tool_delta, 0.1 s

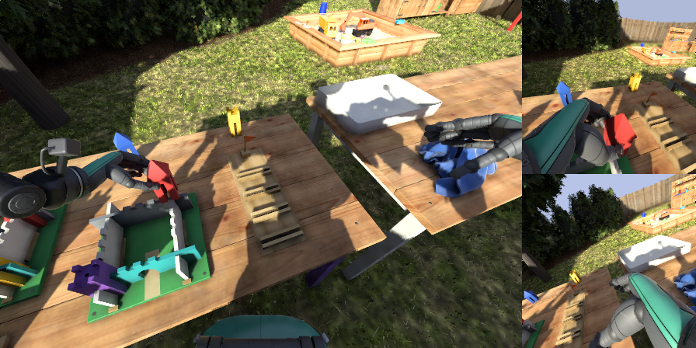R 336 250 270, -81 57 14, 18 1 98, 96, tips 15 -12 123, 21 106 124, 4 106 125, -13 107 122, -28 104 102. L -261 373 302, 61 76 22, 34 0 -94, 39, tips 18 -19 125, 21 -73 126, 4 -72 125, -13 -86 122, -27 -88 109. Base. Head 0 41. Camera 550, 0 77 64, 100 0 0

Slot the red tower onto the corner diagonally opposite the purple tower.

R500500500t500500500 L498500501500500500485t500482497i499506499m500510497r500500500l500500500 B500500500
